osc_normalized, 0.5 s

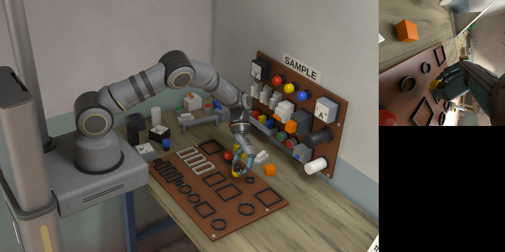R 465 -160 60, -47 -1 -88, 5 -100 -2, 22, tips 13 21 104, 18 55 105, 4 56 105. Base. Camera -361 -1138 1081, 45 70 -56, 84 -54 0

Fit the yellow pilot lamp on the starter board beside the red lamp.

[-0.045, -0.240, 0.057, 0.033, -0.367, 0.113, 0.80, 0.000, 0.000, 0.000, 0.000, 0.000, 0.000, 0.000, 0.000, 0.000, 0.000, 0.000, 0.000]
